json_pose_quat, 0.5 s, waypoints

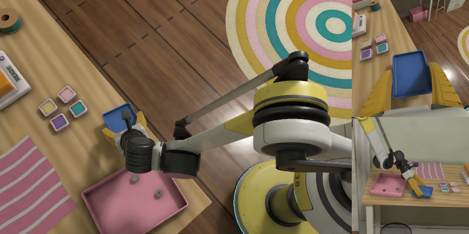R 703 -153 46, 36 -54 -76, -84 -54 -1, 96. Camera 504 152 964, 3 -35 -94, -100 -8 0
{"arm": {"position": [0.703, -0.153, 0.046], "rotation": [0.161, 0.821, -0.452, 0.309], "gripper": 0.096}}

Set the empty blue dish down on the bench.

{"arm": {"position": [0.702, -0.153, 0.010], "rotation": [0.174, 0.819, -0.442, 0.322], "gripper": 0.085}}
